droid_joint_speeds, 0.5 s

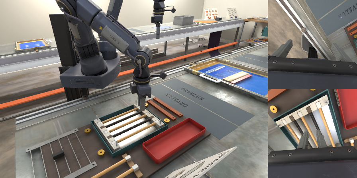R joints 61 30 33 99 -41 53 -29, 380 -460 128, -3 4 -100, 36 -93 -4, 22. L joints -33 27 -6 88 -16 75 34, 442 57 331, 0 0 -100, 0 -100 0, 110. Torso joints 590. Base. Camera 440 -1064 544, -13 87 -48, 99 13 -3

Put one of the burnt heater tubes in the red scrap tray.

[0.30, 0.05, 0.08, -0.05, -0.03, -0.01, -0.84, 0.80, 0.00, 0.00, 0.00, 0.00, 0.00, 0.00, 0.00, 0.00, -0.001, 0.000, 0.000, 0.000]
